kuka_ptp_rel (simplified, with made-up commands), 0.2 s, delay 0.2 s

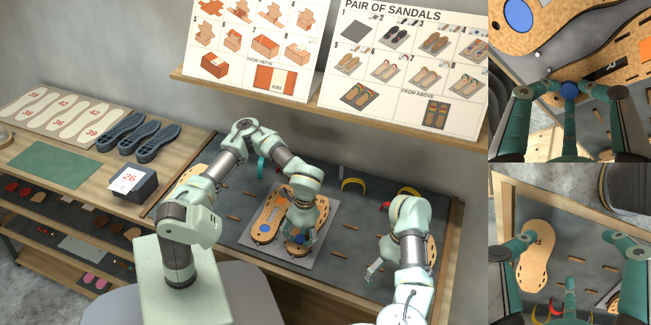R joints 99 9 -83 70 -127 123 73, 560 -11 85, 1 2 -100, -60 80 1, 110, tips 0 -63 147, 55 31 147, -55 32 146. L joints 101 46 -86 125 -117 118 88, 393 196 54, 0 1 -100, 67 74 1, 31, tips 0 24 146, 21 -12 146, -19 -11 145. Torso joints 182. Base. Camera 12 -572 1076, 20 73 -65, 96 -29 -2

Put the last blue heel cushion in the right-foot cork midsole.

L: PTP_REL {A1 0.38, A2 -0.10, A3 0.12, A4 -0.19, A5 0.27, A6 0.28, A7 -0.19}
L: GRIP(38.3)
L: SET_middle({middle_x -1.1, middle_y -0.4, middle_z 0.0})
